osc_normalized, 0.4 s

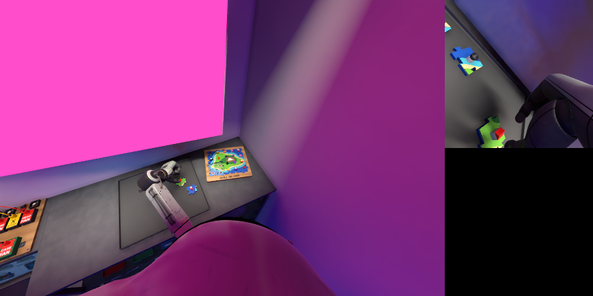R 512 338 76, 16 -36 -92, 94 34 3, 19, tips 19 29 149, 20 83 151, 8 51 88, -13 48 80. Base. Head 9 50. Camera 106 11 868, 64 10 -76, 15 -99 0

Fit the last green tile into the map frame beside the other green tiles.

[-0.006, -0.009, -0.019, 0.209, 0.137, 0.668, 0.68, 0.000, 0.000, 0.000, 0.000, 0.000, 0.000, 0.000, 0.000, 0.000, 0.000, 0.000, 0.000, 0.000, 0.000, 0.000, 0.000, 0.000]
